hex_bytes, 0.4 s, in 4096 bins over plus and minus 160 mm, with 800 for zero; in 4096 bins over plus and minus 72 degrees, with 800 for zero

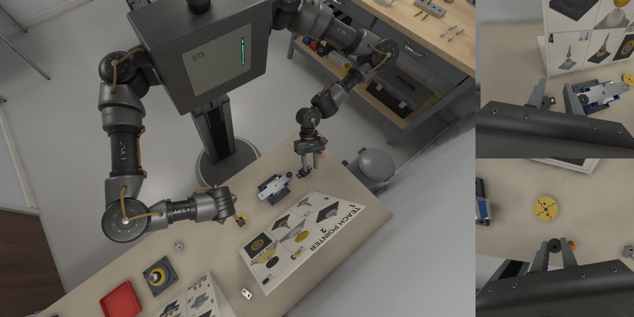R -85 899 147, 0 100 0, -49 0 -87, 23. L 264 860 323, 14 71 -69, -98 0 -20, 35. Base. Camera 1837, -4 92 39, 100 4 0

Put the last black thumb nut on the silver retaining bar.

ABE44D7857FD7FD6C0FFF800800800800800800AF1800800800
